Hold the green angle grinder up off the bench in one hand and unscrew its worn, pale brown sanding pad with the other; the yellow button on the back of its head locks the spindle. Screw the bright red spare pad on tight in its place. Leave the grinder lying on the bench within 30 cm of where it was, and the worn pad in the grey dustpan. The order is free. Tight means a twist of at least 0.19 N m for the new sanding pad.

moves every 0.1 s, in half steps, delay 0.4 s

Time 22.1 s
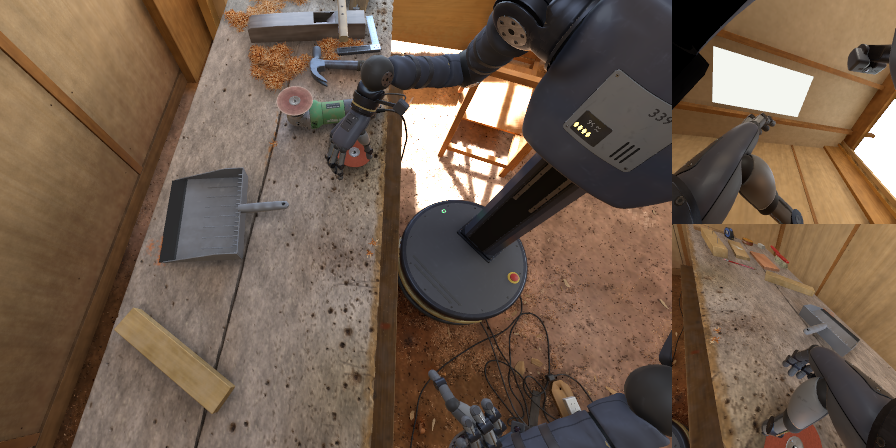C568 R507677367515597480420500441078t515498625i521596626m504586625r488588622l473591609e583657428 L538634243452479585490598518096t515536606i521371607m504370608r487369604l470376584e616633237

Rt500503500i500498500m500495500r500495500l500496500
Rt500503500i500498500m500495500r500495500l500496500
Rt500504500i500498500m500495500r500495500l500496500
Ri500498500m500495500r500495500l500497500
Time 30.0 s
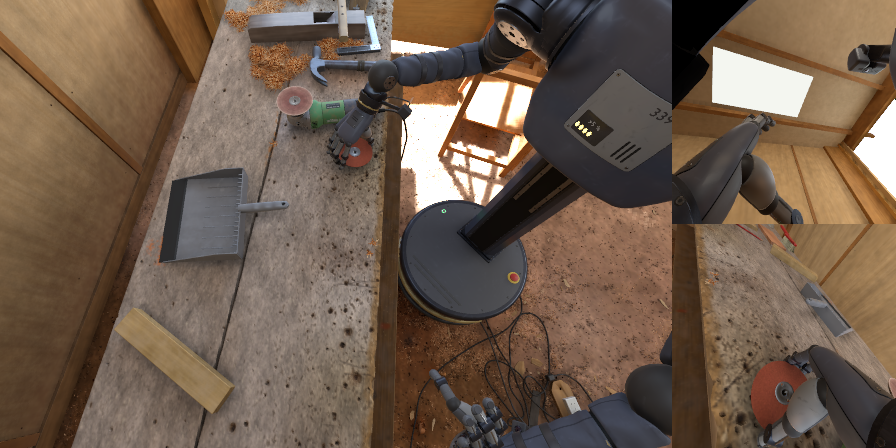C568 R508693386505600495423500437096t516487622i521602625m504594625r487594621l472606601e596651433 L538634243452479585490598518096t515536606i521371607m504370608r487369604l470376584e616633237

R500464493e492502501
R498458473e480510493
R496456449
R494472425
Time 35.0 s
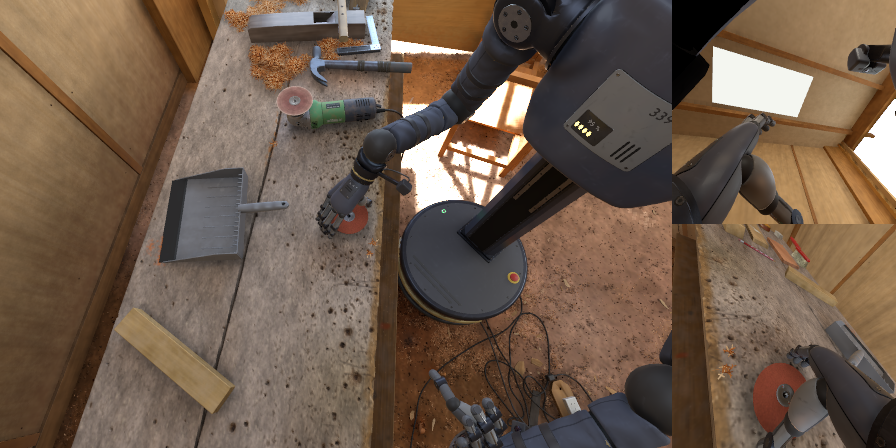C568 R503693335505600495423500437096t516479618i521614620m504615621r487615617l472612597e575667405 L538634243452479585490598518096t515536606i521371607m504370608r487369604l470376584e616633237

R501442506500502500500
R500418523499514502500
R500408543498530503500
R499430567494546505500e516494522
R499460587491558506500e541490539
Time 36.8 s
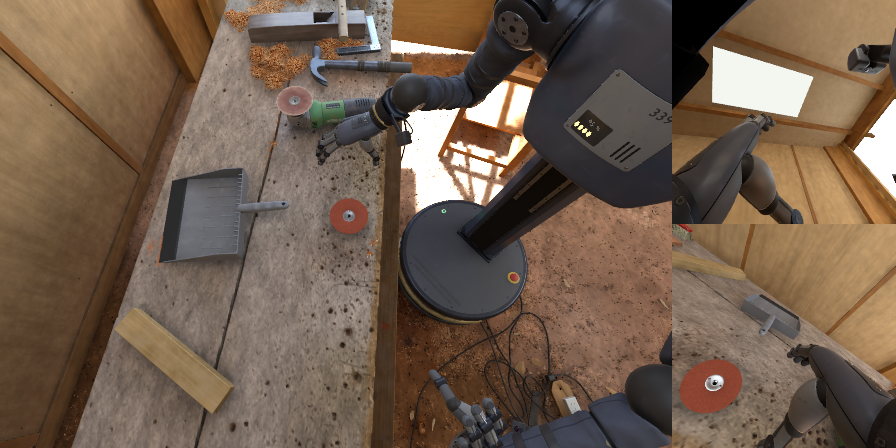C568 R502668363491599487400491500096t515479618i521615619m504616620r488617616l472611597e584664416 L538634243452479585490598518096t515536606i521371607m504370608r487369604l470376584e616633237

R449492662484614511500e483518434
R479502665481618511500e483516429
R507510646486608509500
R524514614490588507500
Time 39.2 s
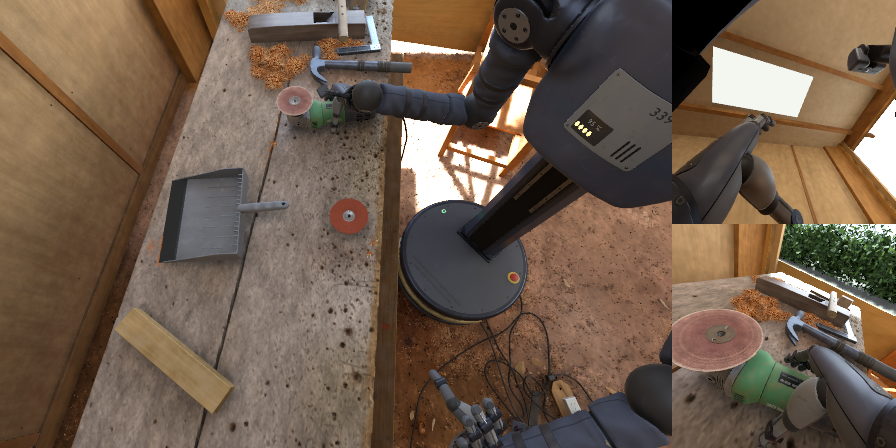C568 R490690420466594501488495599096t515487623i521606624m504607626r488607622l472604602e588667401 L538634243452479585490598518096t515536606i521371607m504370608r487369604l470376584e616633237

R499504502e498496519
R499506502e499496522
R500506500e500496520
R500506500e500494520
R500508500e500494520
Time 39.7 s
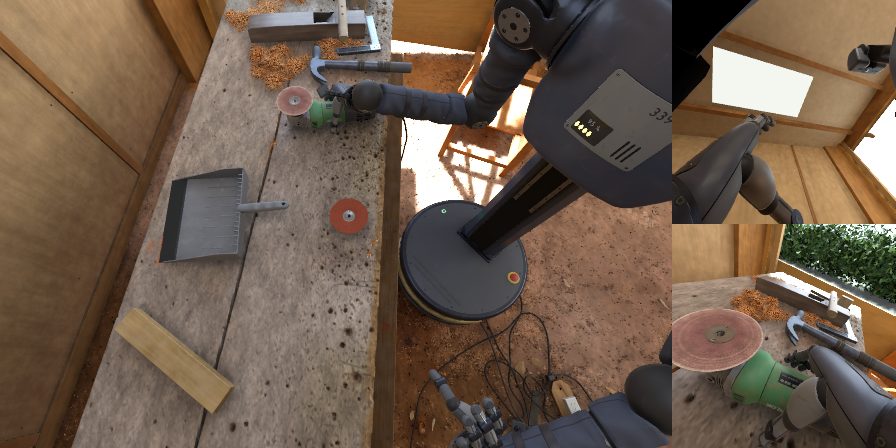C568 R490690420466594501488495599096t515487623i521606624m504607626r488607622l472604602e588667404 L538634243452479585490598518096t515536606i521371607m504370608r487369604l470376584e616633237

R500508500e500494520
R500506500e499494522
R502506501e500494520
R502506501e498494519
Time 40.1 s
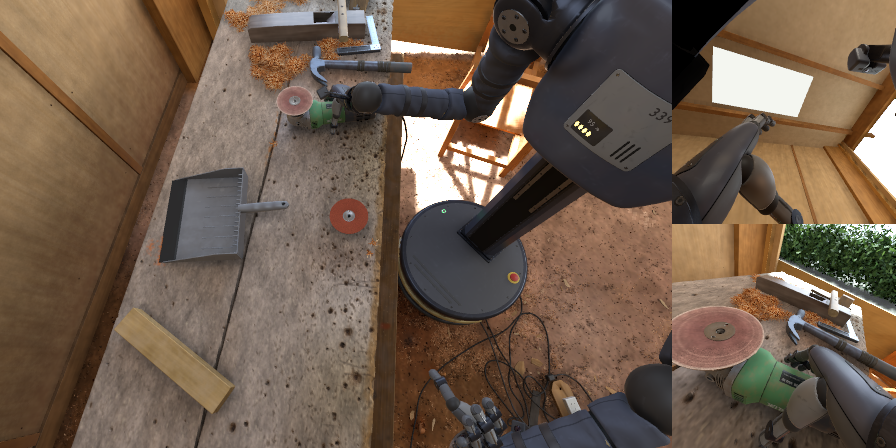C568 R490692420466594501488495599096t515487623i521606624m504607626r488607622l472604602e588666408 L538634243452479585490598518096t515536606i521371607m504370608r487369604l470376584e616633237

R500506500e497492520
R500508500e497492518
Re500496510
R500500500r499500500
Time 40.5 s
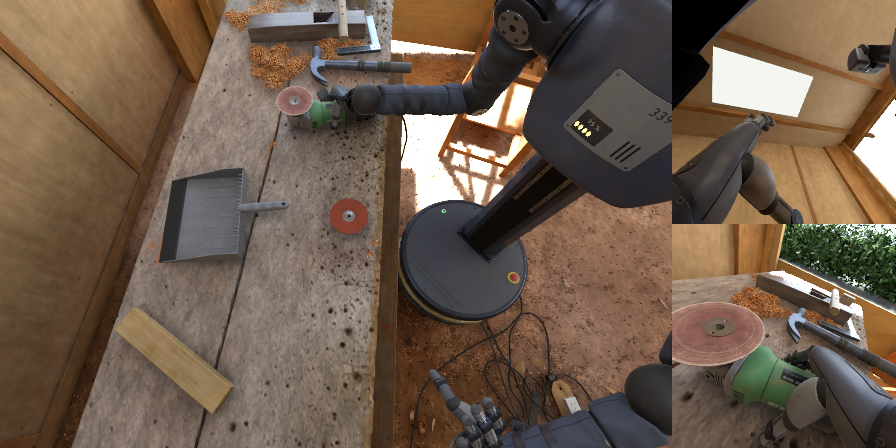C568 R490693421466594501488495599096t515487623i521606624m504607626r488607622l472604602e588664412 L538634244452479585490598518096t515536606i521371607m504370608r487369604l470376584e616633237

hold
hold
hold
hold
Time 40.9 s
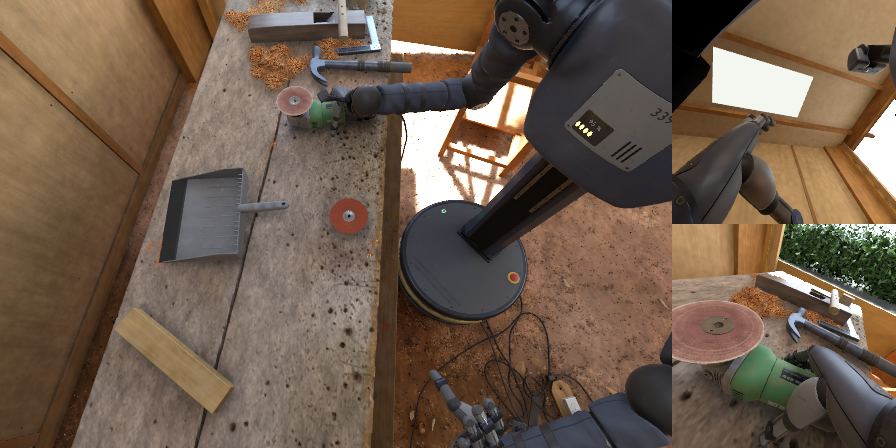C568 R490693420466594502488494599096t515487623i521606624m504607625r488607621l472604602e587663415 L539634243452479585489598518096t515536606i521371607m504370608r487369604l470376584e616633237

Rr499499501
Rt500505502i500495502m500495500r500495500l500497502
hold
Ri500496501r500495500l500497502
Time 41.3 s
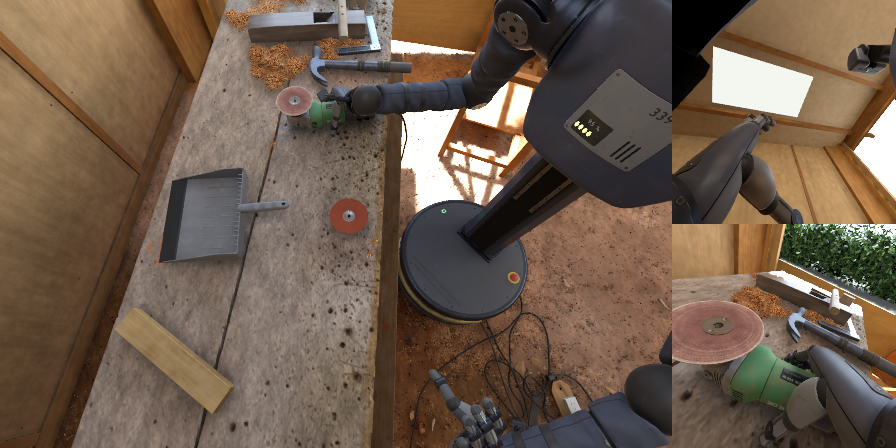C568 R490693420466594501488495599096t515487623i521606624m504607625r488608621l472604602e587663415 L538634243452479585490598518096t515536606i521371607m504370608r487369604l470376584e616633237

Rt500506501i500496500m500495500r500494501l499500500
Ri500496500m500495500r500493501l500501500
Rt500504500i500496500m500495500
Rt500504500i500496500m500495500r499494500
Rt500504500i500496500m500495500r499494500l500503498
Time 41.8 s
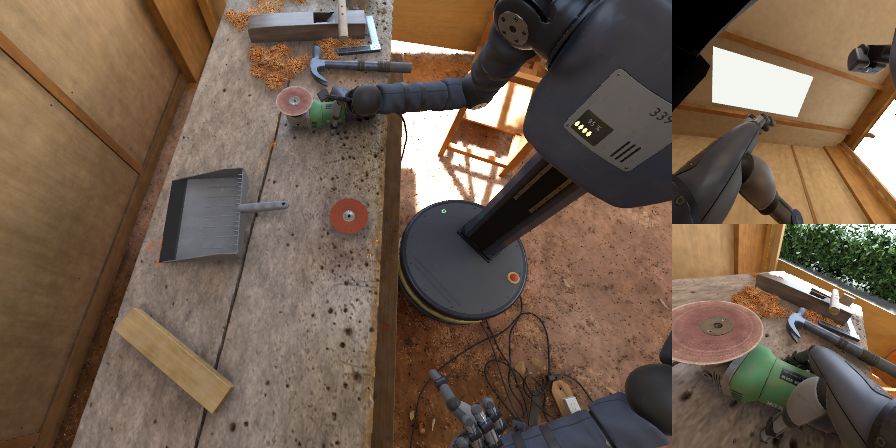C568 R490693421466594501488495599095t515492624i521601626m504603625r488604621l472601604e587663415 L538634243452479585490598518096t515536606i521371607m504370608r487369604l470376584e616633237

Rt499505500i500496500m500495500r499494500l500503498
Rt499505500i500496500m500495500r500493501l500503498
Rt499505500m500495500r500493501l500503499
Rt499505500i500496500m500495500r500493501
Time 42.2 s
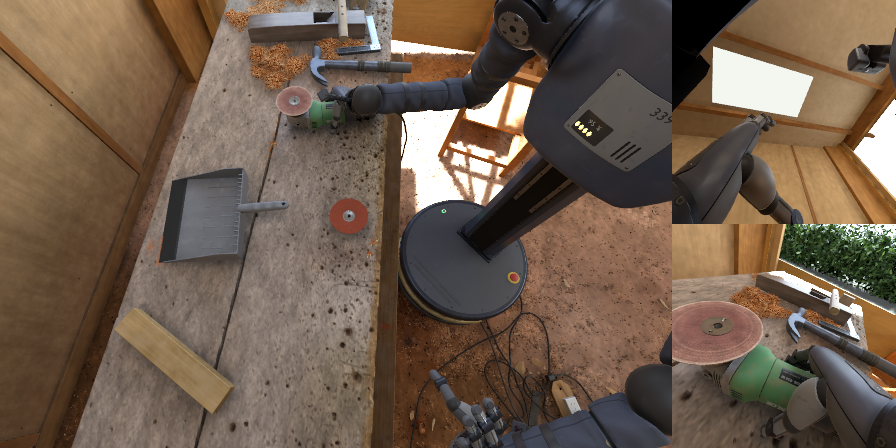C568 R490693420466594501488495599084t516496624i521595626m504596625r488599621l472602603e587663415 L538634243452479585490598518096t515536606i521371607m504370608r487369604l470376584e616633237

Rt500505500m500495500
R498504499t500505500i500496500m500495500r499494500
Rt500505500i500496500m500495500
Rt500505500m500495500r499494500
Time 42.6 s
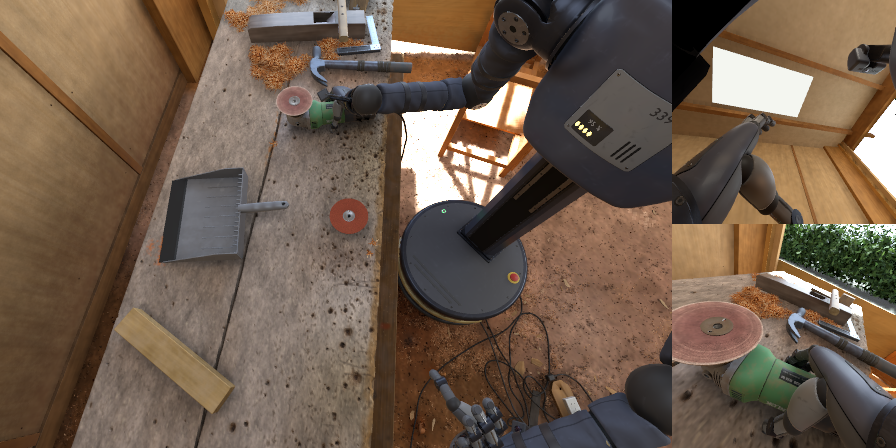C568 R490693420466594501488495599074t515501624i521591626m504590625r488595621l472607601e587663415 L538634243452479585490598518096t515536606i521371607m504370608r487369604l470376584e616633237

Rt500505500i500496500m500495500r500494501
Rt500505500i500496500m500495500r500493501
Rt500504500i500496500m500495500
Rt500504500i500496500m500495500
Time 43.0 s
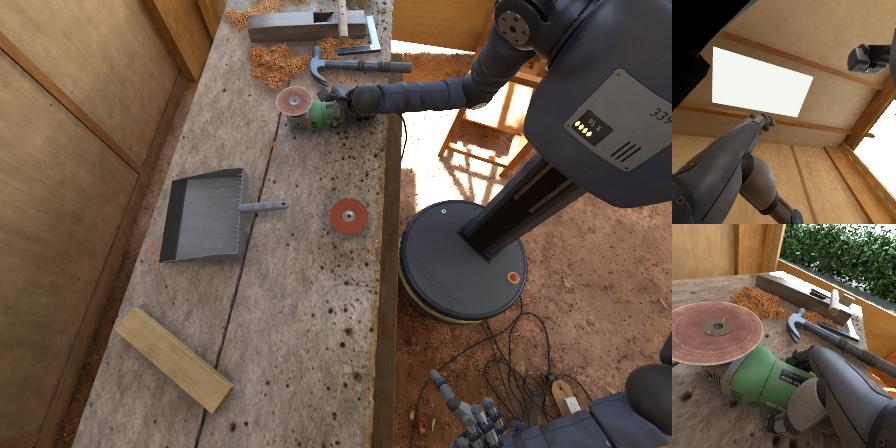C568 R490693420466594501488494599065t515505624i521586626m504584625r488593621l472605602e587663415 L538634243452479585490598518096t515536606i521371607m504370608r487369604l470376584e616633237

Rt500504500i500495500m500495500
Ri500495500m500495500
Rt500499500i500495500m500499500r499500500
Rt501515499i500492499m500496499r499498500l500499501
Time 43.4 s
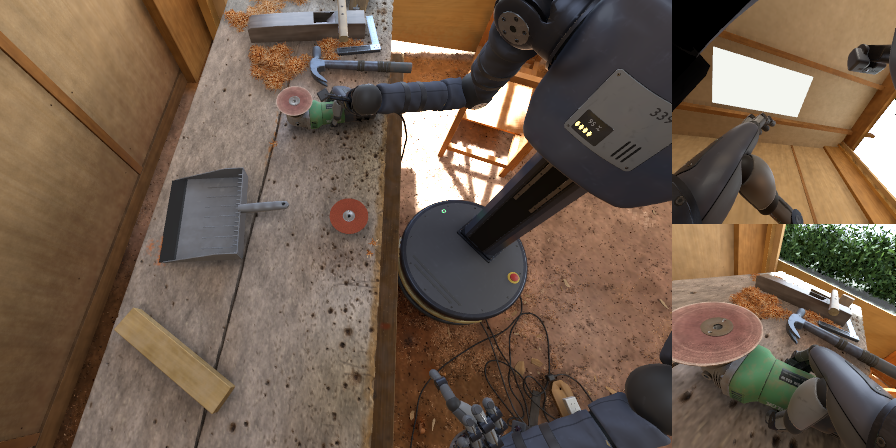C568 R490693421466594501488494599054t515511624i521581626m504578625r488591621l472605602e587663415 L538634243452479585490598518096t515536606i521371607m504370608r487369604l470376584e616633237

Rt503539490i499481496m500490497r500495500l500498502
Rt506557475i499469490m500483494r500491500l500497502
Rt506556473i499468489m500482494r500489500
Rt507556472i500464488m500479493l500497502
Ri500463487m501478493r499489500
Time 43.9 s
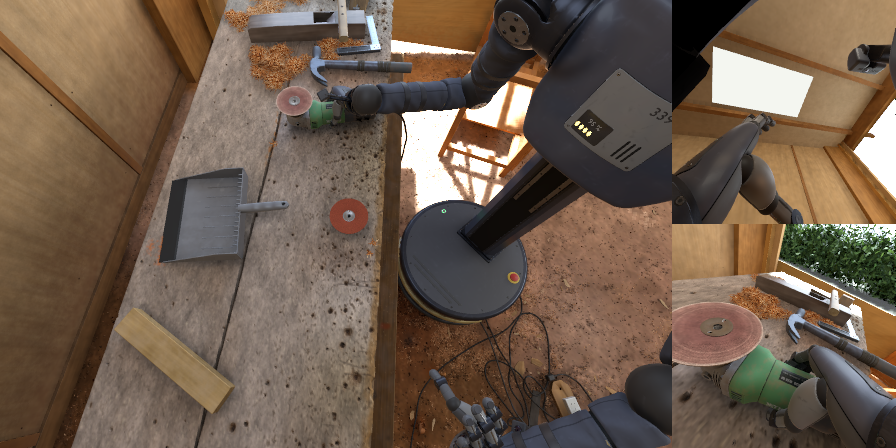C568 R490693421466594501488494599046t515515625i521577626m504575625r488591621l472604602e587663415 L538634243452479585490598518096t515536606i521371607m504370608r487369604l470376584e616633237

hold
hold
R500500497
R500494497e501498506
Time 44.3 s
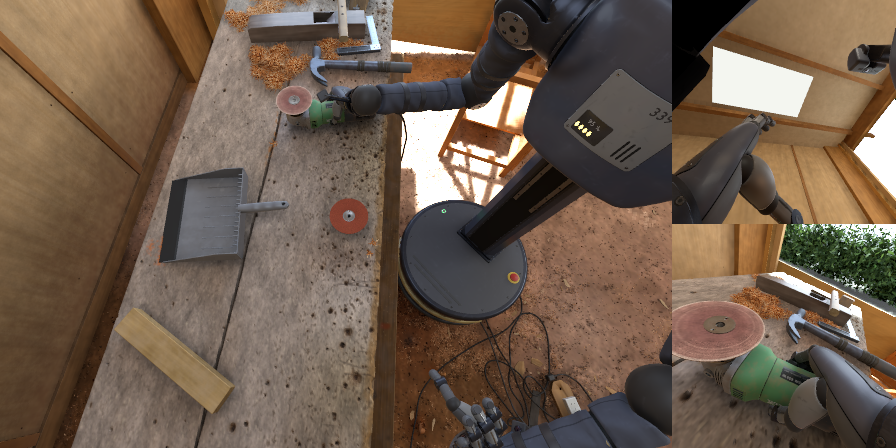C568 R490693421466594502488493599043t515518624i522578626m504575625r489587621l473601604e587663415 L538634243452479585490598518096t515536606i521371607m504370608r487369604l470376584e616633237

R501488498e498496509
R500478500r499492500e498498506
R500464500e494498505
R500446500499502504500r500492500e490498507
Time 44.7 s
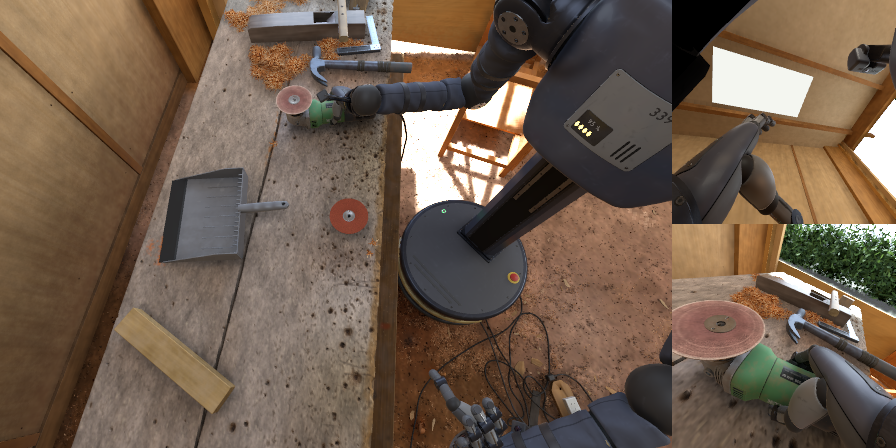C568 R490693421467594502488494599043t515518624i520578626m504575625r489584621l473600605e587663415 L538634244452479585490598518096t515536606i521371607m504370608r487369604l470376584e616633237

R501438498t507556471i500464488m500479493r500493499l500498501
R506432499
R504450501r500493499
hold
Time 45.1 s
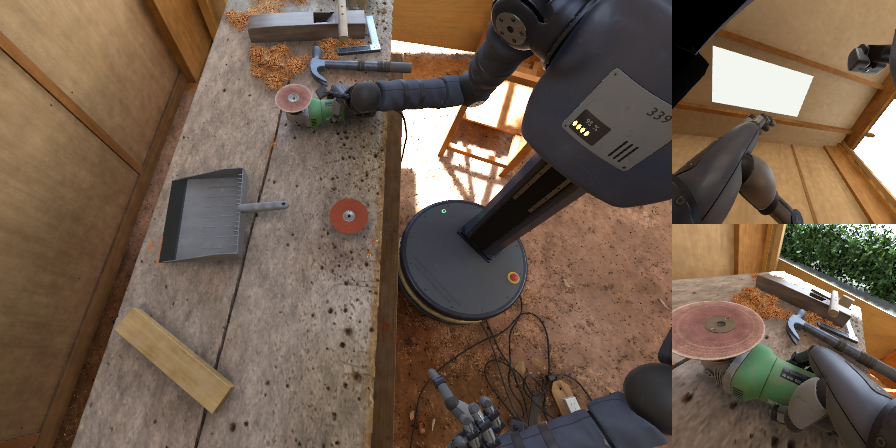C568 R490689421467594501488495599043t515518624i520578626m504575626r488576621l473600605e586663417 L538634244452479585490598518096t515536606i521371607m504370608r487369604l470376584e616633237

hold
hold
R505484496 Lt500500501i500500501m500501501r500501501l500501501
R506466489500498503500 L510500500500496500500t500496505i500505505m500505505r500505505l502505506
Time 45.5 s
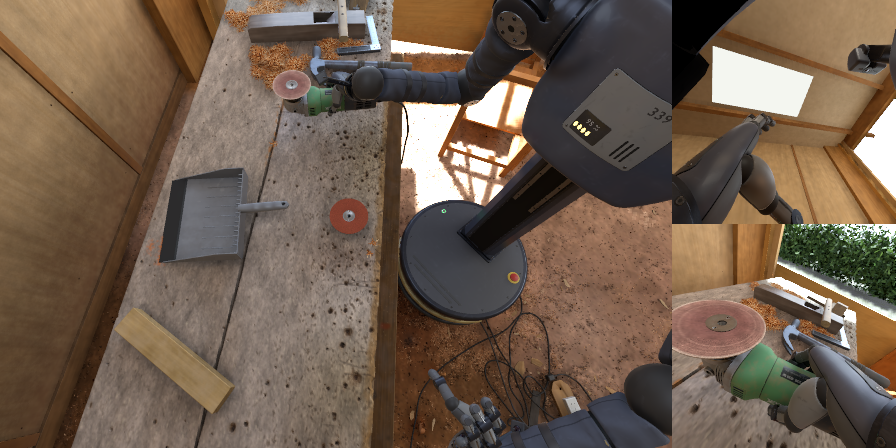C568 R490681421466594501488495599043t516518624i520578626m503575626r487574621l472599605e583663417 L538634244452479585490598518096t515536606i521371607m504370608r487369604l470376584e616633237

R505444476500494503500 L516500502500490500500
R509430449500486500500r501492499l500498501e474500505 L524500505500484500500t500496504i500505504m500505504r500506505l501504504
R514432420500478500500e470500500 L528500506502480501500t500497503i500505504m500505504r500506504
R515452398500472500500e473506489 L530500507502478501500t500497502m500505503
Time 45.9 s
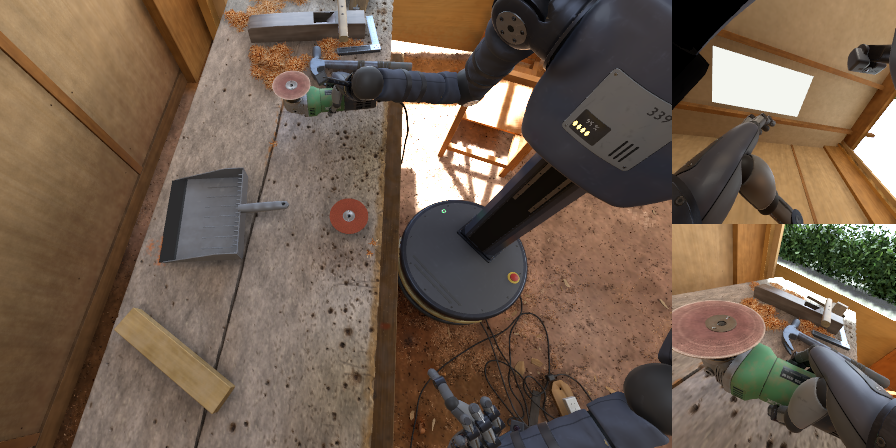C568 R490679420466594501488495599043t516518624i520578626m503575626r487574621l472599605e583663417 L538634244451479585490598518096t515535608i521371608m504371609r487370606l470378587e618633237

R515472388500470500500e484516465 L530500507500478500500t500497502i500503503
R515484385500470500500r500492498l500498501e491522446 L530500510500478500500t500497502
R513486384500468500500e489518451 L530500510499480502500t500493504i500505502m500502501
R513486387499468502500e482510464 L528500509499480502500t500499500i500501500m500500501
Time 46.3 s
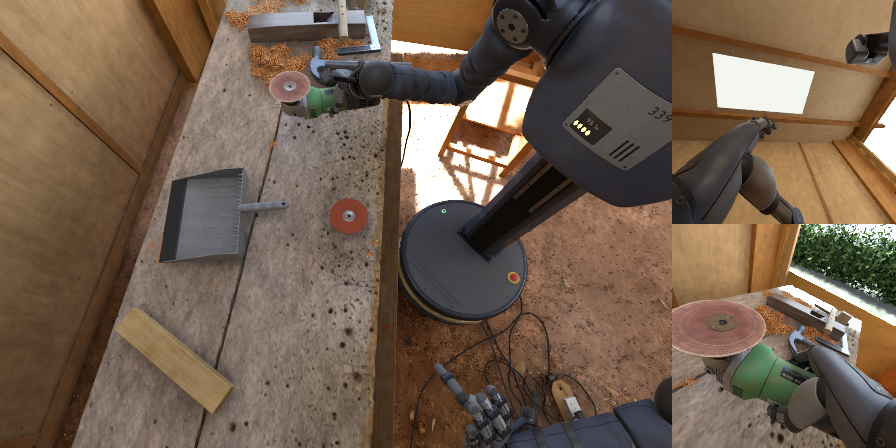C568 R491669408466594497476495597043t517518624i520578626m503574626r488573621l472598606e579663417 L542634245441479578488598517096t515531612i521377613m504377614r487377611l471382591e628635233

R513486387499468502500e477508467 L527498511500478500500t500493503i500505502m500502501
R513488387499470502500t505556471l501498501e472510461 L526498515502478501500t500502499i500498499m500499500
R513488387500470500500e471510455 L523498515502478501500
R513488387498468499500e462504464 L521500519500480500500
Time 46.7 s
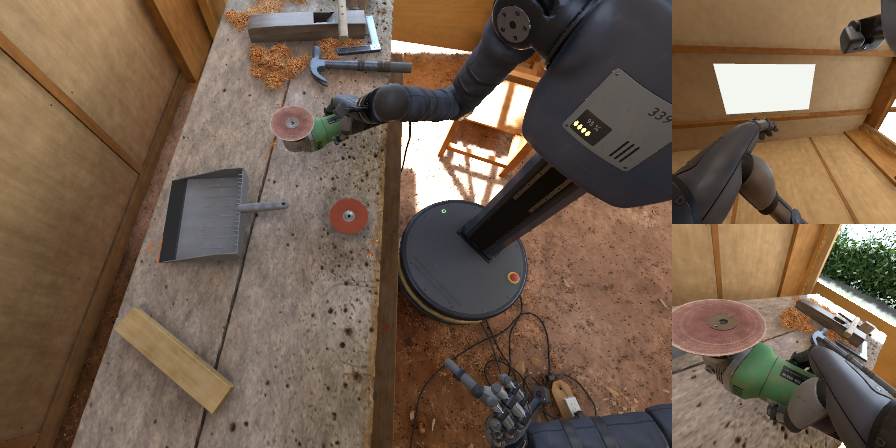C568 R494667379468594489452494588043t517518624i520578626m503574626r487573621l472597606e575667406 L548634247428479566485598514096t515525616i521382616m504380616r487378612l471382591e645636231

R513486387497468500500e461502462 L520500520500480500500
R515484388499466502500e467502454 L517500523499478502500
R517480389499464502500e470502450 L516498525499478502500
R518474401498462499500e470500457 L515498524500478500500
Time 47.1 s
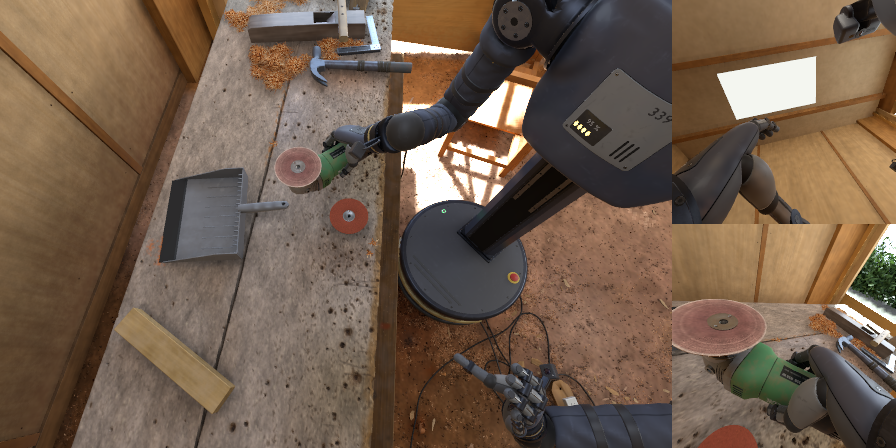C568 R496667354472594482433494574043t517518624i520578626m503574626r487573621l472596606e568668398 L552634250418479554483598512096t515526615i521380615m504379616r487379612l471382591e655637232

R520470412498458499500e473496467 L515500527502480501500
R521462430497456500500r501492498l500497501e473496479 L515498527502480501500
R520458445497456500500e473496487 L515498527500478500500
R520454455499456502500e472494491 L514500528499478502500
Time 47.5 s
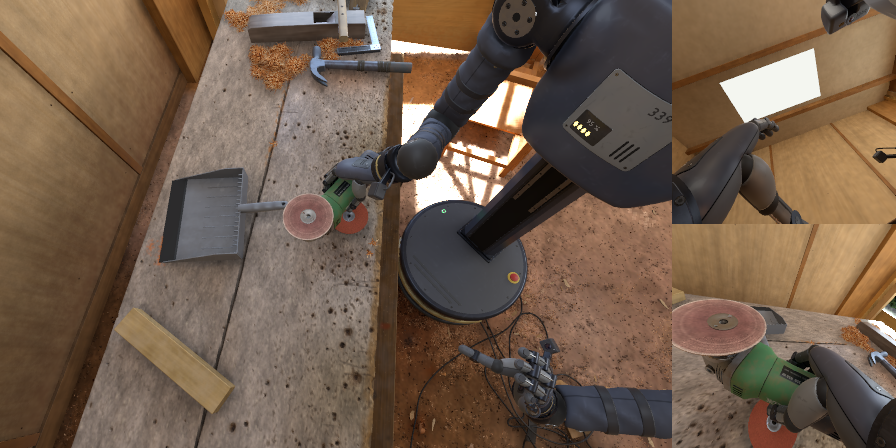C568 R498665330477594475416494554043t517518624i520578626m503574626r487572621l472596606e561668388 L554634254410480539481598508096t515527615i521380615m504379616r487379612l471382591e663638234

R522454459499456502500l500492503e472492491 L512498527499478502500
R520454460500456500500e469492489 L513498525500480500500
R519454459500456500500e464492485 L511500521500484500500
R519454459498456499500e463490482 L509500517499488502500
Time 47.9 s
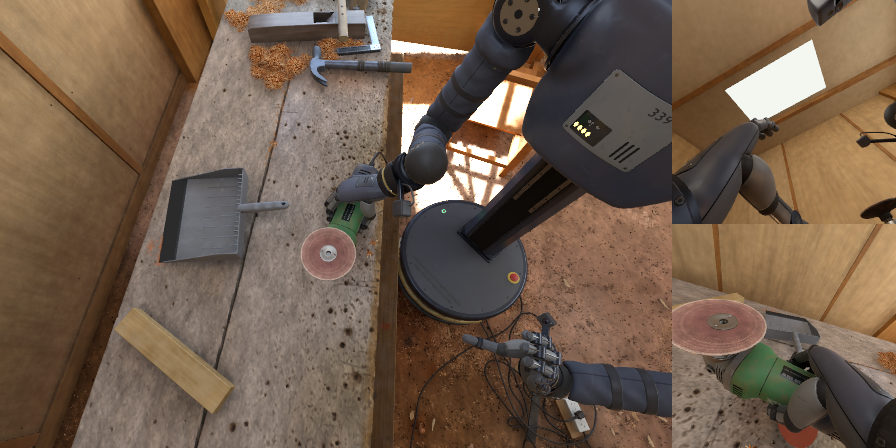C568 R502660317486594469404494528043t517518624i520578626m503574626r487573621l472594607e557667385 L556634259406480526480598506096t515527615i521380615m504379616r487379612l471382591e668640237

R520456457498456499500r501493498l501499500e466488479 L507498513500490500500
R521456453499458502500e465488473
R520460450499458502500e465486470
R519464449500460500500e467484467
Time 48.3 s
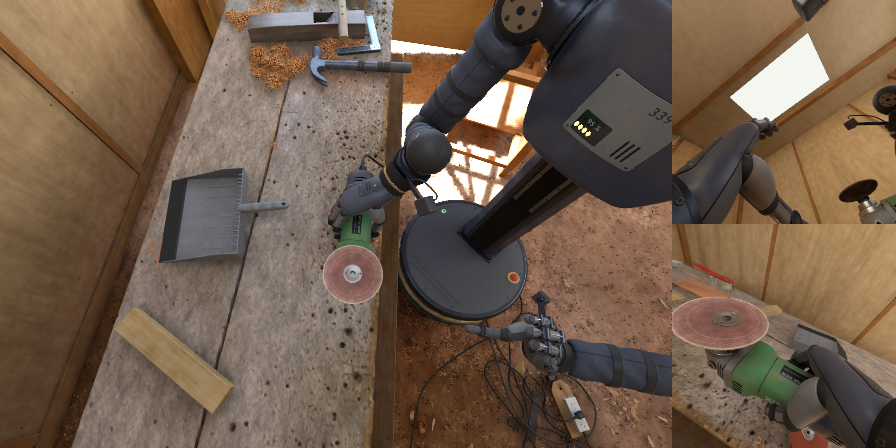C568 R506653308496594466400494495043t520518624i520578626m503573626r487571621l472588610e551665382 L558634263403479513480598503096t515527615i521380615m504379616r487379612l471382591e672643241

R516468452500464500500l501503499e470484470
R514472463500470500500t501556471r500493498l500501500e471486478
R509478474500478500500e471486488
R504482488500488500500e480490497
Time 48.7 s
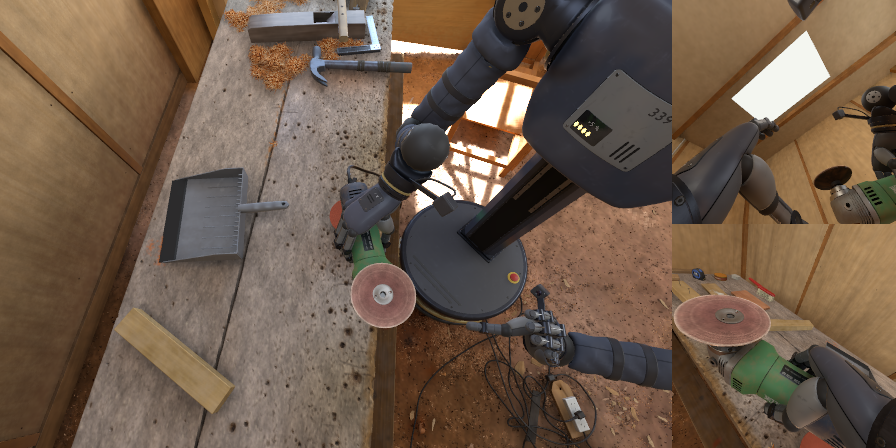C568 R511646296508594467408494461043t522518624i520578625m503573626r488570621l472586610e542661375 L559634264403480509480598502096t515527615i521380615m504379616r487379612l471382591e673644242

Re488496499
hold
hold
hold
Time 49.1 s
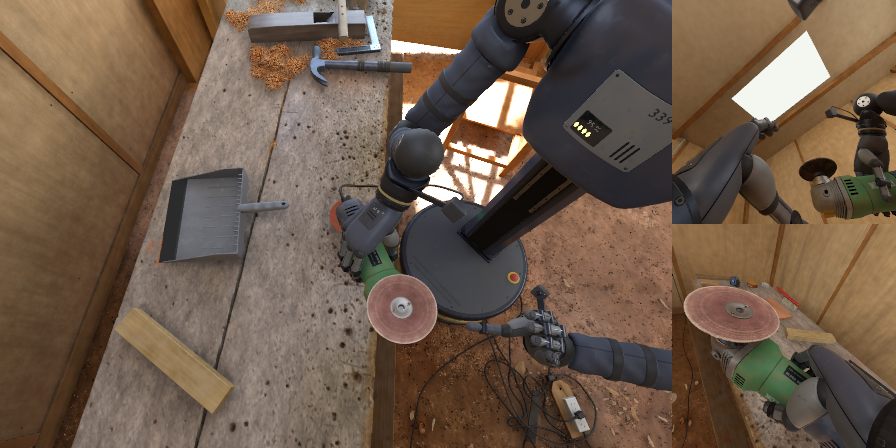C568 R513643289514594468415495447042t524519624i519578625m503573626r487570622l472586610e538658372 L559634264403480510480598502096t515527615i521380615m504379616r487379612l471382591e673644242

hold
L503498502
L505498504
hold
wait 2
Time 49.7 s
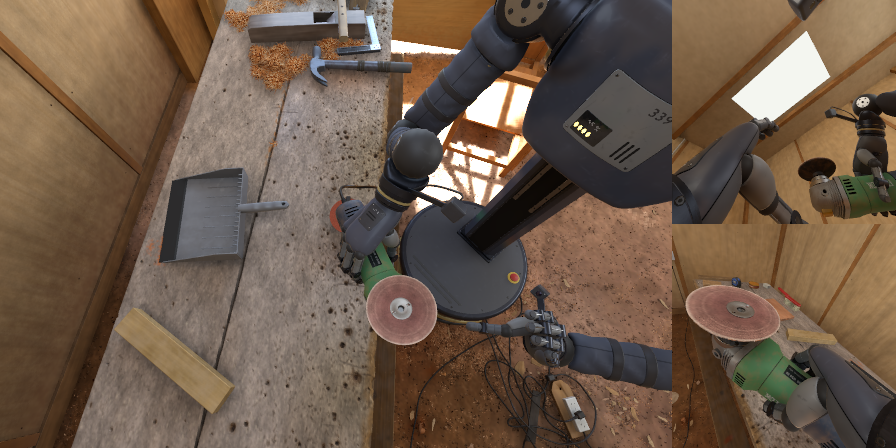C568 R513643289514594468415495448042t524519624i519578625m503573626r487570622l472586610e538658372 L559634264403480510480598502096t515527615i521380615m504379616r487379612l471382591e673644242

R505494504500492503500 L508504493500508500500
R511500506502486504500 L513510483500516500500
R517508508504482505500 L519518472499526502500
R520514510504476505500 L523522467500534503500
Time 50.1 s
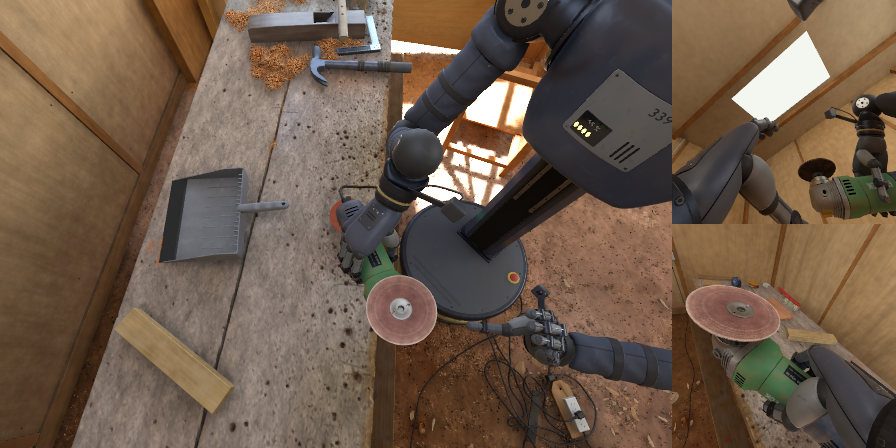C568 R513643289514594468415495448042t524519624i519578625m503573626r487570622l472586610e538658372 L559634264403480510480598502096t515527615i521380615m504379616r487379612l471382591e673644242

R520516510504474508500 L524524463500538500500
R520516510504474508500 L524524463500538500500
R520516510504474505500r501492498 L522524464500536500500
R520516510504474505500 L519524469500536500500
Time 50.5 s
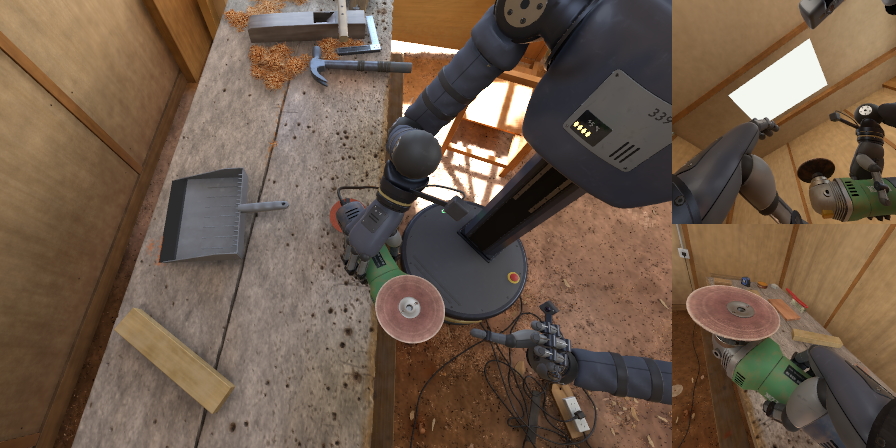C568 R516647290515595472422494438041t524519624i519578625m503573626r487570622l472586610e538659377 L562637259406478527479598506096t515527615i521380615m504379616r487379612l471382591e672640238

R520516510504474505500 L511524476500538500500
R521516511504472505500 L500526487500538500500
R520516510502472507500 L488528503500538500500
R518516509502474507500 L478526516498536499500
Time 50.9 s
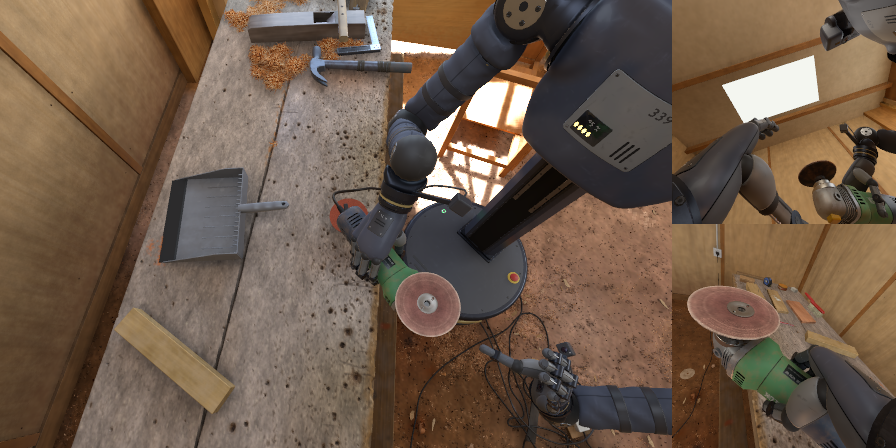C568 R520654292516596477434493425041t525519624i519578625m503572626r487569622l472586610e539660383 L567643252417479552482598511096t515527615i521380615m504379616r487379612l471382591e666637234

R517512511504478505500 L474526521498534499500
R514508508502480504500 L474522521500530500500
R511502506500484503500t497554471r501492498 L479518517500522500500
R508498503502488501500 L486512512500516500500
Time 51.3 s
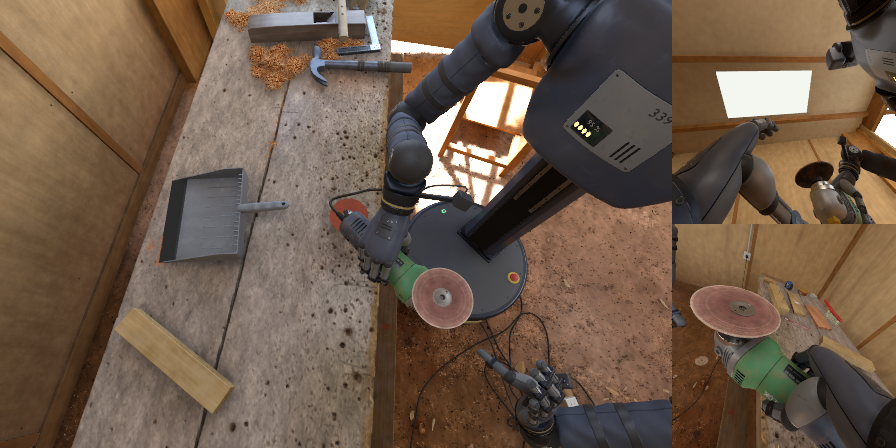C568 R524660294515597483449493414041t527519624i519578625m503572626r487568622l472586610e539660389 L565649252435479573486598516096t515527615i521380615m504379616r487379612l471382591e653641234

hold
R502490501t495554472r500497499 L499500502499502502500
Rr500499499
hold
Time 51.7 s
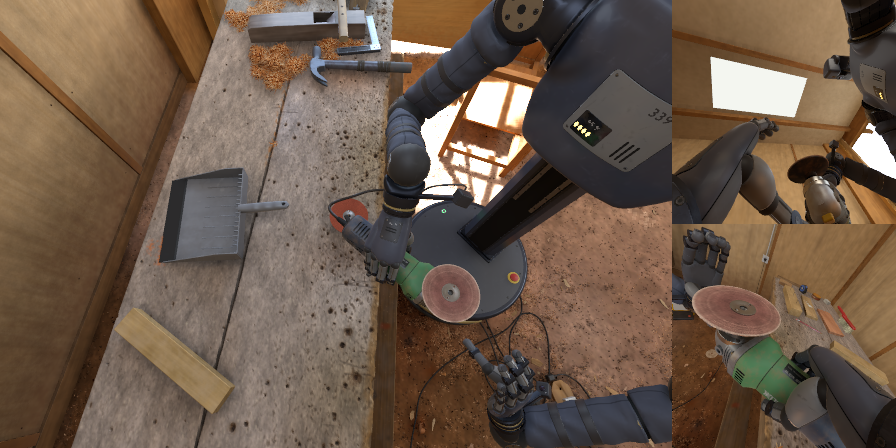C568 R527663296515598486458494409040t529520623i519578625m503571625r487567622l472586610e539660392 L561653256450479584489598518096t515527615i521380615m504379616r487379612l471382591e640643238

Rr501496499 L502498504498500499500
R502488501496492499500r501492498 L492500517500504500500
R502488501493488500500 L481500531500506500500
R498488503493486500500t493553473r500497499 L468500551500510500500e467502510
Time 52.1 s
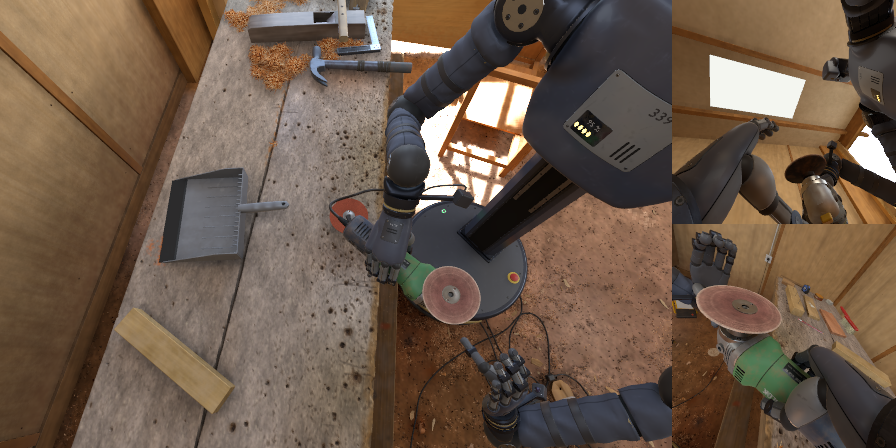C568 R527663296515598487459494409040t529520623i519579625m503571626r487568622l472587610e539659392 L561653256451479584489598518096t515527615i521380615m504379616r487379612l471382591e639643238

R495488504494486498500r500499499 L461500564498514499500
L463498562498514499500
Rr501496499 L468498551500514500500
R503488500r501493498 L478500539500510500500
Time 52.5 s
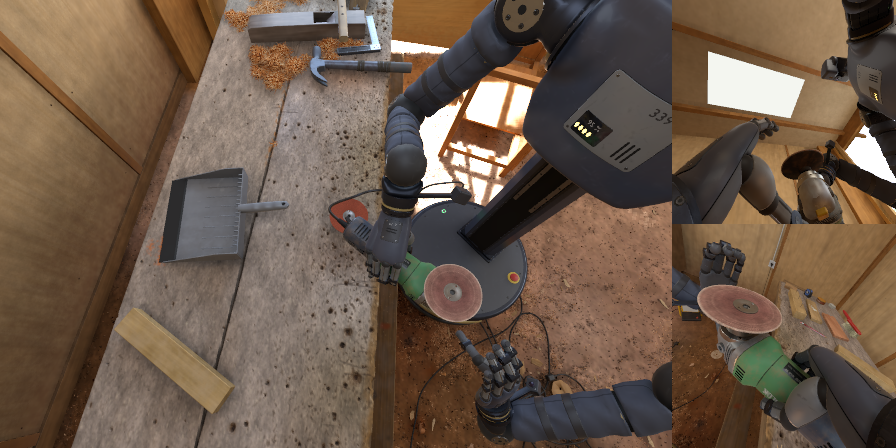C568 R527663296517597485464491407040t529520623i518579625m503571625r487567622l472587610e539659394 L557654263455479587490598518096t515527615i521380615m504379616r487379612l471382591e635644239

L486500525500506500500
Rr501496499 L495498514
hold
hold
